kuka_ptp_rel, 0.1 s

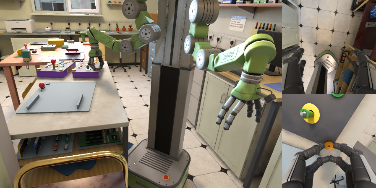R joints 91 -41 87 61 122 150 -125, 93 -504 73, 6 12 -99, -90 44 0, 18, tips 19 -17 145, 18 17 145, -18 5 140, -18 -4 140. L joints 38 -10 76 51 112 157 -145, 417 462 138, 0 0 -100, 79 -62 0, 126, tips 18 74 147, 18 -74 147, -18 -74 147, -18 74 147. Torso joints 754. Base. Camera 1109 442 494, -80 -45 -41, -50 86 3

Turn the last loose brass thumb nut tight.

R: PTP_REL {A1 0.46, A2 1.03, A3 -2.68, A4 2.85, A5 0.81, A6 0.57, A7 11.10}
R: GRIP(2.4)
R: SET_index({index_x 0.0, index_y -1.1, index_z -0.6})
R: SET_middle({middle_x 0.0, middle_y -1.4, middle_z -0.1})
R: SET_ring({ring_x 0.0, ring_y 1.4, ring_z 0.7})
L: PTP_REL {A1 0.00, A2 -0.07, A3 0.13, A4 -0.03, A5 -0.05, A6 0.05, A7 -0.05}
